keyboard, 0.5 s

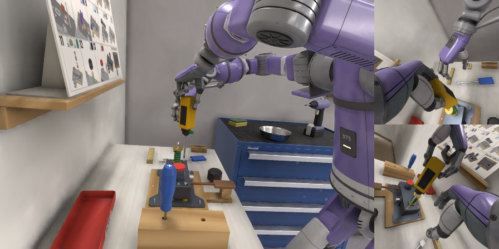R 5 209 852, -13 98 -16, -61 -21 -76, 59, tips 15 10 124, 24 84 126, 6 85 125, -10 40 67. L 15 134 749, 0 100 0, 76 0 -65, 35, tips 16 -21 124, 24 -71 125, 7 -71 125, -10 -43 56. Base. Camera 403, 2 26 96, 100 -9 0

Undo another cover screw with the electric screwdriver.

L> f13 x15
